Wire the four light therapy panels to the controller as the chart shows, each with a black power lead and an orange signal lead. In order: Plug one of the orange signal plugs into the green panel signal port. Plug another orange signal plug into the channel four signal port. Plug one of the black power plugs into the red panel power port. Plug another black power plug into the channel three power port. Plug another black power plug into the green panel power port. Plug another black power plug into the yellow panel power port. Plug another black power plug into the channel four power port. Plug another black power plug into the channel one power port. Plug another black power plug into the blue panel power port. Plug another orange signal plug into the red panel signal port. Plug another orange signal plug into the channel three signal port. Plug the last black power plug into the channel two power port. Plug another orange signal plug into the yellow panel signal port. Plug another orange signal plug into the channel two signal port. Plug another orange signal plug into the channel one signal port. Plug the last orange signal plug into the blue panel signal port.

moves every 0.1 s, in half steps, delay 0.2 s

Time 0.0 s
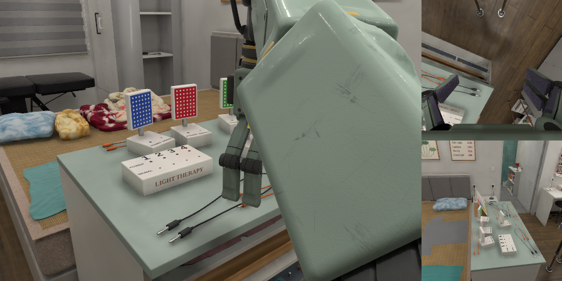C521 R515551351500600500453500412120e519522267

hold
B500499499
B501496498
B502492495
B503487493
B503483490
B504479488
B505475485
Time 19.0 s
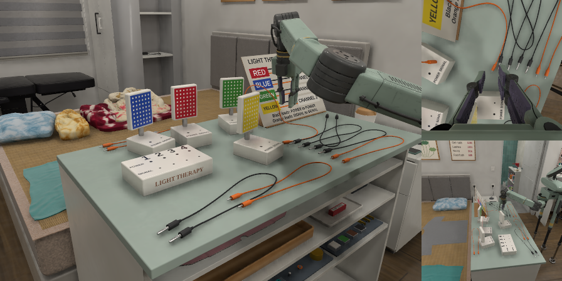C521 R561569526513598515576500435027e563530430

R502542495489534515500
R501542497489532515500
R499540498491530516500
R499530498493524514500
R499522498495518509500
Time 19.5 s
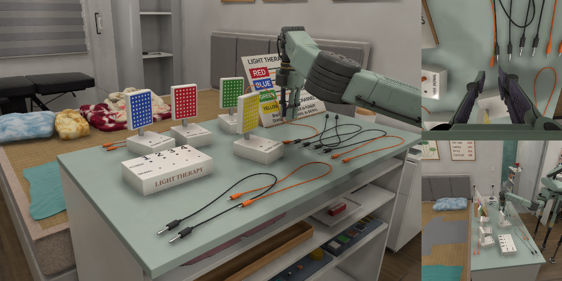C521 R562580525502600500553500415027e563532435

R500512500498510505500
hold
hold
hold
R490528495
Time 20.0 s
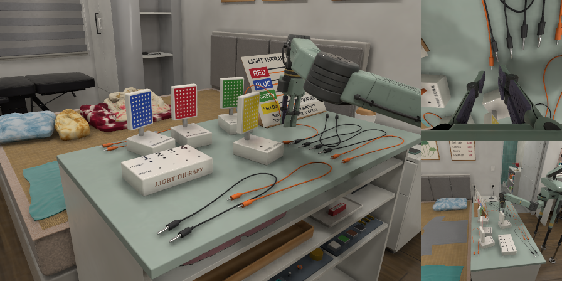C521 R561585525494600497540500408027e563533437

R480554493501500497500
R477570490
R484564493501500497500
R491546495502500499500
R497530499
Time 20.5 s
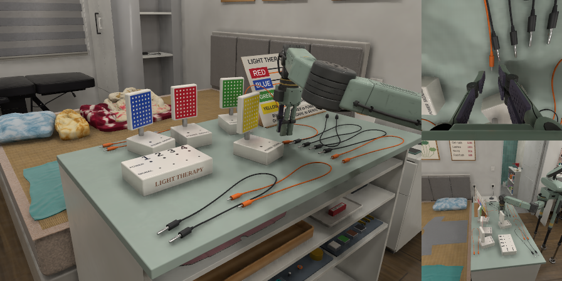C521 R558594523495600497540499409027e561538435

R499514498
R503506501
R511502506
R523500510
R529500512
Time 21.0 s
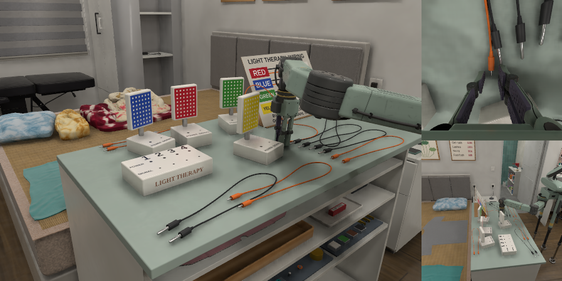C521 R557602523495600498540500409027e560541433

R529500512
R529500512
R529500512
R518502508
R505506502
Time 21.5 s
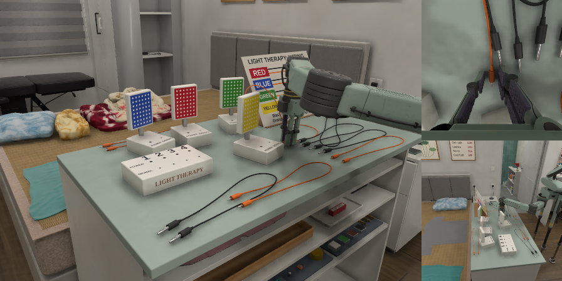C521 R564602526495600498540500409027e561541437

hold
hold
R500504500500500500473
hold
hold
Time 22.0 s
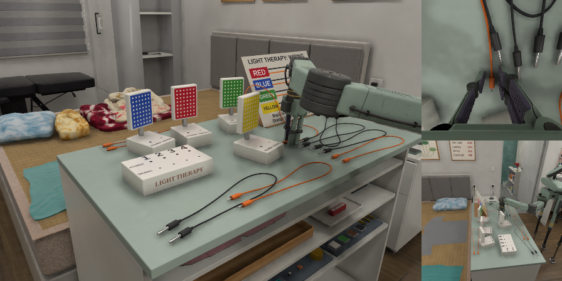C521 R566602527496600498540500409027e561541438

hold
R498502501
hold
hold
hold
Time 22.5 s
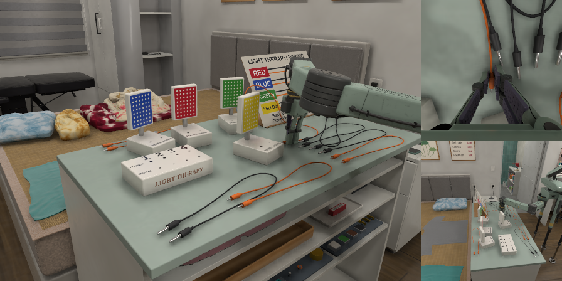C521 R566603527496600498540500408011e561541438

hold
hold
R499478503500498500500
R497450503501494497500
R497416508502490495500
R493398509503486492500
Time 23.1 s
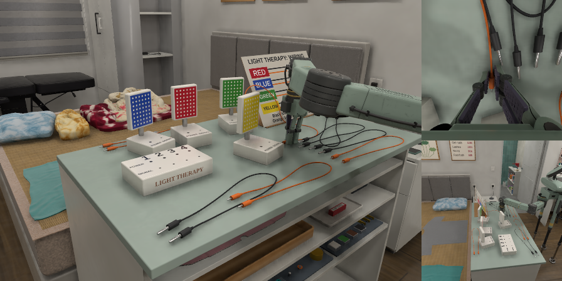C521 R566601527496600498541500409011e561541438

R487388516506482487500
R480390521507478486500
R471394524507476486500
R460398524507476486500
R445404519509476486500
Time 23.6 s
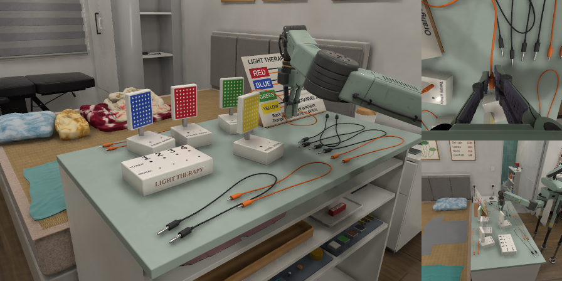C521 R563575530504600503553500415011e564531440

R432412512512476487500
R418424500513476489500
R411442486513478489500
R404458469513478489500
R400470454515478488500
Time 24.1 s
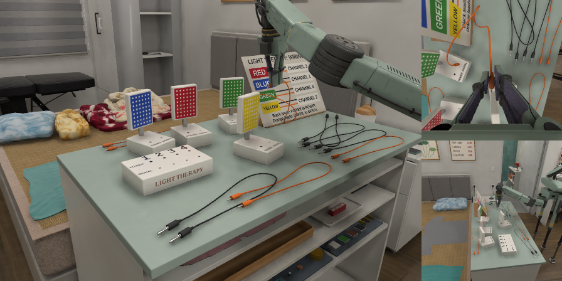C521 R548551534516598514570499429011e568524447

R404484443515478490500
R407494433517478489500
R412502425517478489500
R422508421519480488500
R425514418519480488500
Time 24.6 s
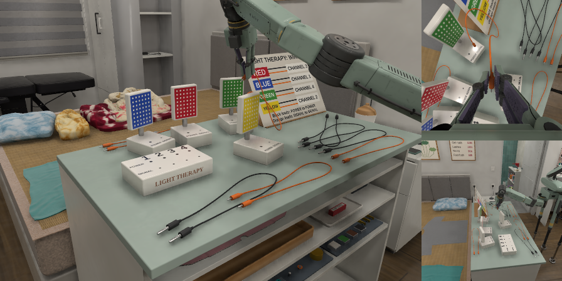C521 R523543521522592531583499444011e567525443

R427518413521480487500
R435524412522482489500
R438528408522480491500
R442534409522480491500
R447540409524482490500
